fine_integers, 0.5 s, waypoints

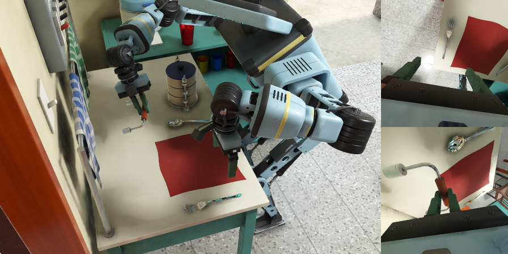R 562 70 267, -21 35 -91, -93 23 30, 17. L 395 431 344, 0 0 -100, 0 -100 0, 110. Base. Camera 662 1095 1145, -18 -70 -69, -96 28 -3
56200,6957,26718,-18127,24285,6462,1746,39480,43112,34402,31392,4,12,11000,0,0,0

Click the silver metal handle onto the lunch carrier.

46456,-1603,36929,-18614,25996,14915,29,39474,43093,34418,31400,4,14,11000,0,0,0
